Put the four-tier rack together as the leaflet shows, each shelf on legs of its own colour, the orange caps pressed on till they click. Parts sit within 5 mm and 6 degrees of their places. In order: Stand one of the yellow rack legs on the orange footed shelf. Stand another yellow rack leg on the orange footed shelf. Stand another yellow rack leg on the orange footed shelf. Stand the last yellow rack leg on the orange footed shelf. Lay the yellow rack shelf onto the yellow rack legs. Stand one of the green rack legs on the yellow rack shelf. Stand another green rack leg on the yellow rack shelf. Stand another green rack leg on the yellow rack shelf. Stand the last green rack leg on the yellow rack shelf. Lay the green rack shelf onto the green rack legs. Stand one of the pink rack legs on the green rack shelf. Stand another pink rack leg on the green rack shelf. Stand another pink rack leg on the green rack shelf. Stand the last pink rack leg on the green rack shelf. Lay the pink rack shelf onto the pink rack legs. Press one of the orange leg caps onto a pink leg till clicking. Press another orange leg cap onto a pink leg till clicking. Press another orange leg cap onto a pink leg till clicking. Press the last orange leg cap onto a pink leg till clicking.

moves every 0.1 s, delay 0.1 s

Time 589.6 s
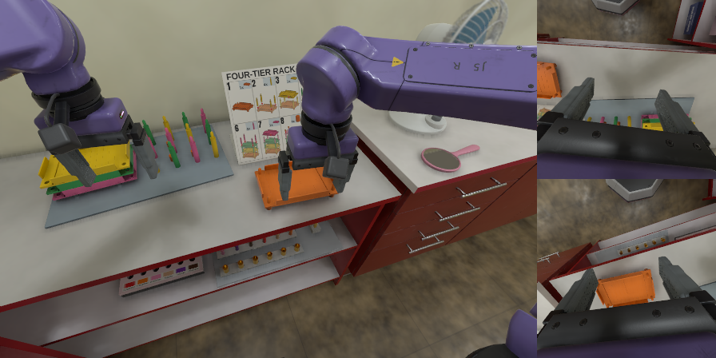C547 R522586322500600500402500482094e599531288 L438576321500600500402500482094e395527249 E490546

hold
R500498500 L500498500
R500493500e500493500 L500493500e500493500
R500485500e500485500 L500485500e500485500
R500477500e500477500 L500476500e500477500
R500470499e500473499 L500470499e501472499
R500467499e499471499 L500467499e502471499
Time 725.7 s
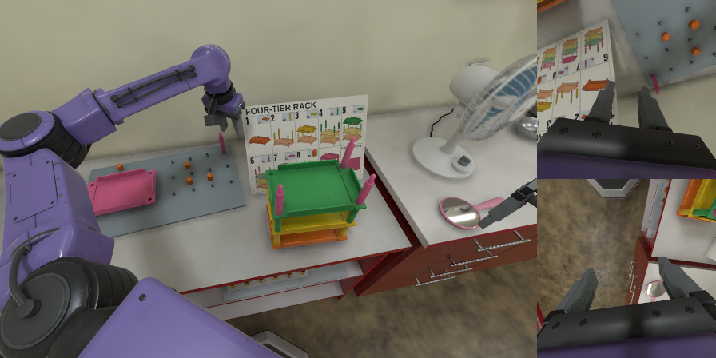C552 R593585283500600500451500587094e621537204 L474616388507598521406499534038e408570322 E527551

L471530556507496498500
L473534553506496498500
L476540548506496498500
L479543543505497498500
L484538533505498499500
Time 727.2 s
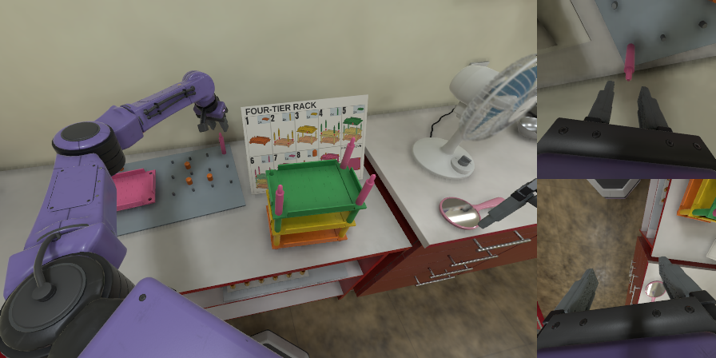C552 R593585283500600500451500587094e621537204 L456642423509594533403500526038e419580328 E527551

L501535500
L500539500e507517501
L500535500
L499526499
L501517499
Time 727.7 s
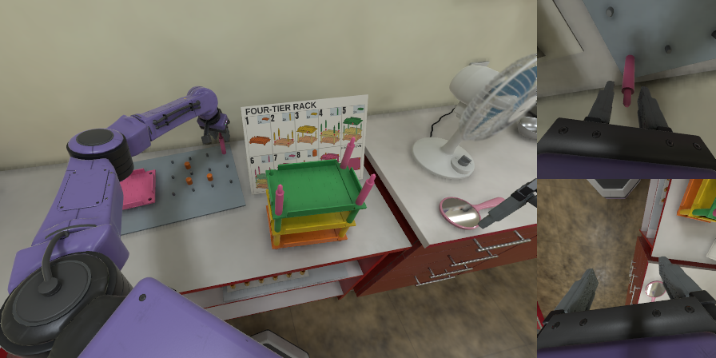C552 R593585283500600500451500587094e621537204 L456655424509594533403500526038e422585329 E527551

L500509499
hold
hold
L500500500500500500462
hold
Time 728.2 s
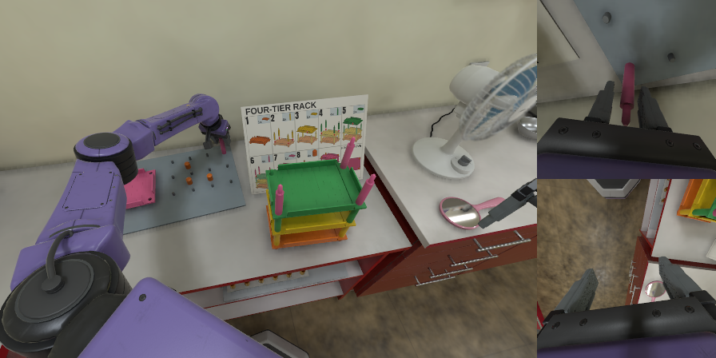C552 R593585283500600500451500587094e621537204 L457660423509594533403500526038e423586329 E527551

hold
hold
L500498500
L500493500
L500484500
L500470499
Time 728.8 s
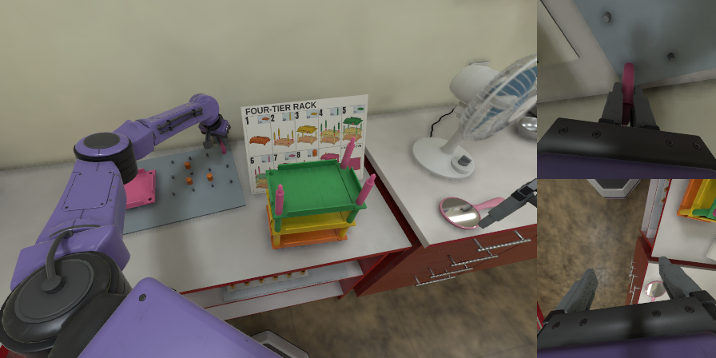C552 R593585283500600500451500587094e621537204 L457659423509594533403500526017e423586329 E527551

L502456497
L506445491500502500500e484481495
L511439484499503500500e482480493
L517438476499505500500e480481491
L521440469499507500500e481481490
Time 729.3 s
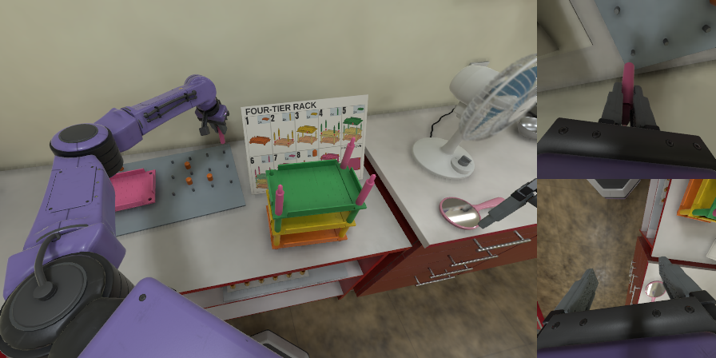C552 R593585283500600500451500587094e621537204 L458644422509594534404500527017e417579327 E527551

L526445462500508500500e481485490
L529450457500509500500e483485489
L533457452499510500500e485489490
L535464449499511500500
L538472445499512500500
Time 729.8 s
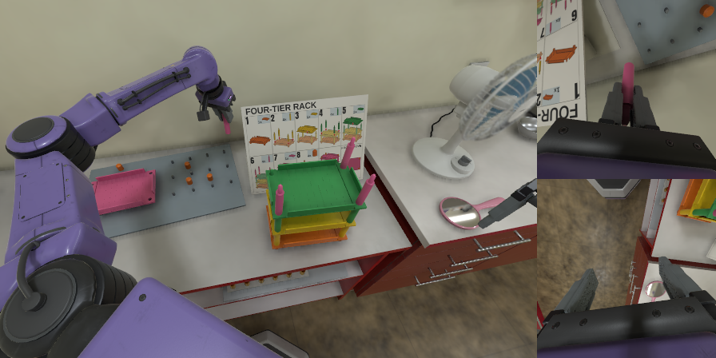C552 R593585283500600500451500587094e621537204 L469618406513594533407500538017e409572323 E527551

L539479443499513501500
L540483441499513500500
L540485441499513500500
L541485440499513500500
L541485440499513500500e507494504
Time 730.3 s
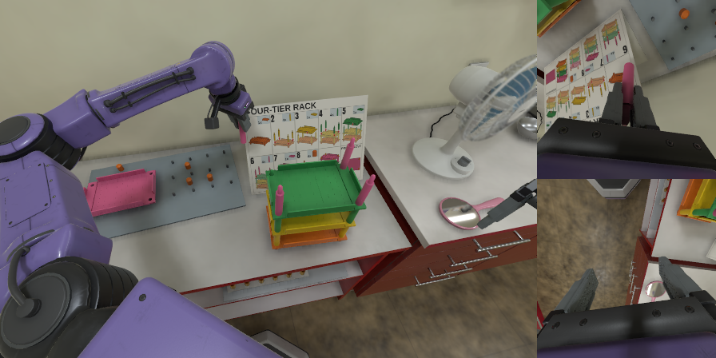C552 R593585283500600500451500587094e621537204 L485609382519594530416500554017e406570320 E527551

L541486441499513500500e510493506
L538487444499512500500e513495508
L531489454499510500500e512493507
L523492466499507500500
L513495481
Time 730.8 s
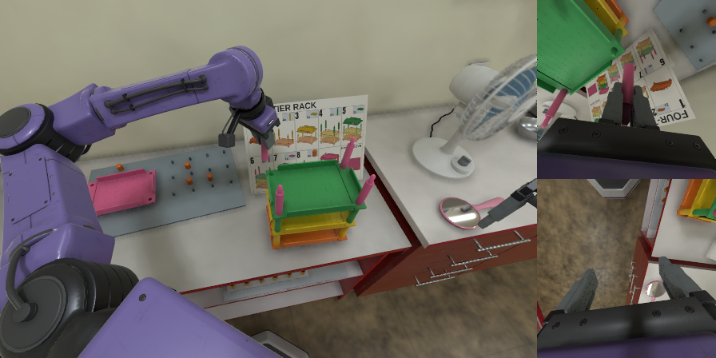C552 R593585283500600500451500587094e621537204 L501602358523594526426499568017e409566322 E527551

L506498491499502500500
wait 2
L500500500
hold
L501503500
L501509500
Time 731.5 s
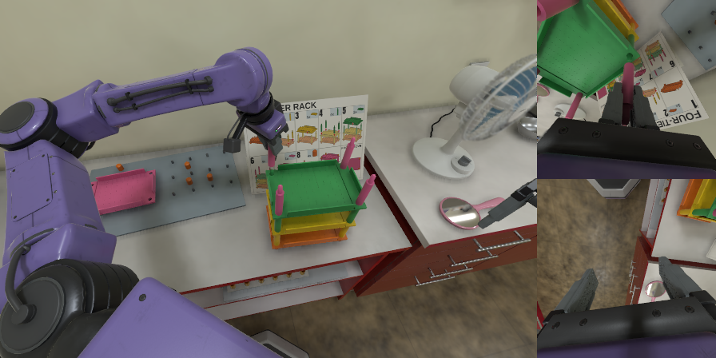C552 R593585283500600500451500587094e621537204 L505601354524594524429500570017e411565323 E527551

L501515500501500500500
L500520500
L500521499
L500520499
L500515500
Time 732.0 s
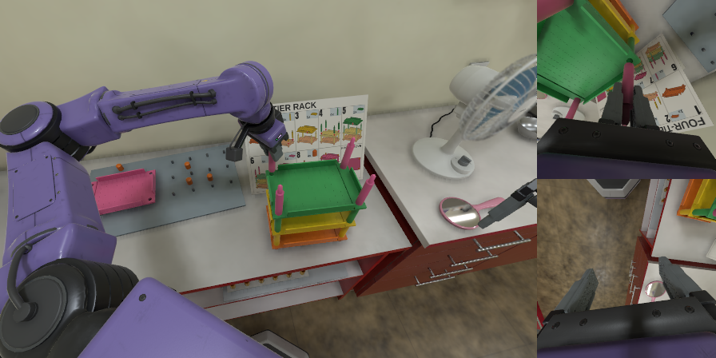C552 R593585283500600500451500587094e621537204 L505607353524594525429500570017e411567323 E527551

hold
hold
hold
hold
L500502500499500500521
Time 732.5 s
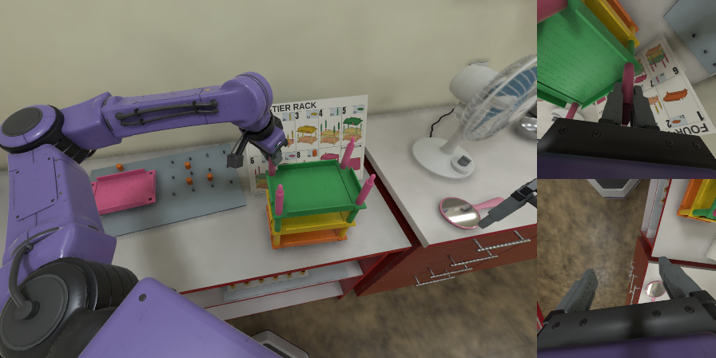C552 R593585283500600500451500587094e621537204 L505611354524594525429499570017e410568323 E527551

hold
hold
hold
L500498499
L500491500
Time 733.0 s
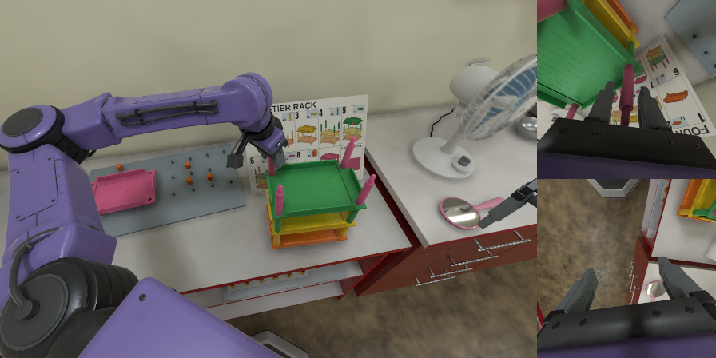C552 R593585283500600500451500587094e621537204 L505611353524594524429500570038e410568323 E527551

L500481500
L499464500e502491500
L495451500500501500500
L482451500500502501500
L466463499499504503500
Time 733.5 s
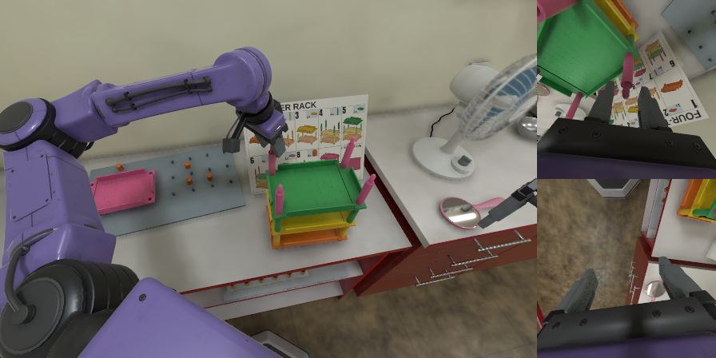C552 R593585283500600500451500587094e621537204 L504599353524594524429500571038e410565323 E527551

L451489499498506504500
L442512499497507504500
L438529499497507504500
L438535499497507504500
L438537499497507505500
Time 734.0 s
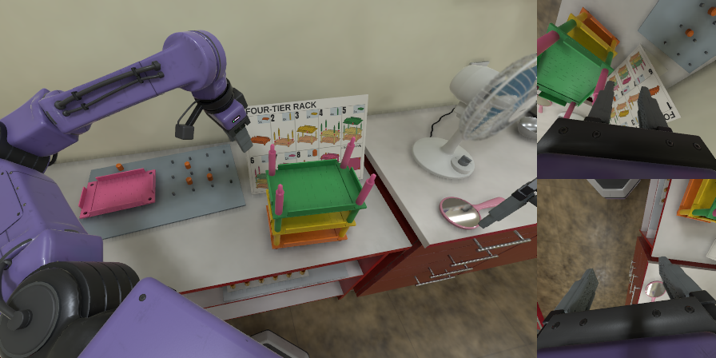C552 R593585283500600500451500587094e621537204 L483598353522595520436499576038e398567313 E527551

L439538498497507505500
L439537498497507505500
L438537498497507505500
L438537498497507505500e479512457
L438537499498507505500
